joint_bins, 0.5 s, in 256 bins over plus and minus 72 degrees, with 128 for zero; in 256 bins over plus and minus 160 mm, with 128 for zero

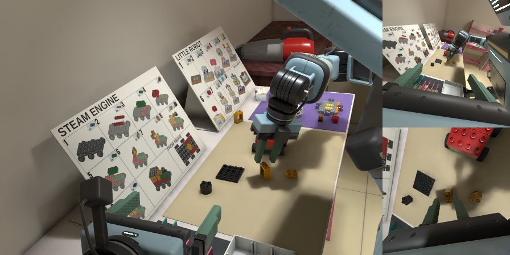R joints 113 44 -79 129 -108 92 -51, 449 -147 63, 25 7 -97, -68 -69 -23, 33. L joints 41 65 21 116 138 -75 132, 415 306 266, 18 -96 -24, -98 -19 0, 110. Torso joints 299. Base. Camera 182 586 577, 49 -73 -47, -85 -51 -10

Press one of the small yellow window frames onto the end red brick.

125 119 124 106 144 134 116 0 128 128 128 128 128 128 128 255 128 128 128 128
